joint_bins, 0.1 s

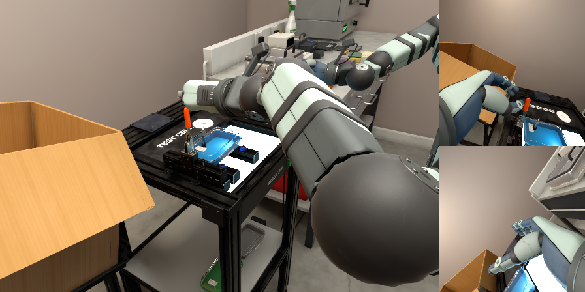R joints 144 62 37 140 -2 60 35, 518 -172 1097, 71 68 17, 71 -68 -19, 81, tips 13 -10 103, 18 89 104, 3 90 105, -11 90 102. L joints 148 59 57 124 40 22 23, 548 173 1116, 53 -71 -46, -83 -54 -14, 18, tips 13 -24 104, 19 -55 105, 5 -55 104, -9 -34 55. Torso joints 619. Camera 170 656 1350, 50 -71 -50, -83 -56 -4

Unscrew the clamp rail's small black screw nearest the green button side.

128 128 128 128 128 128 128 255 128 128 128 128 128 128 128 128 128 128 128 128 128 126 127 126 127 121 115 37 129 121 126 128 132 127 128 132 126 127 128 127 128
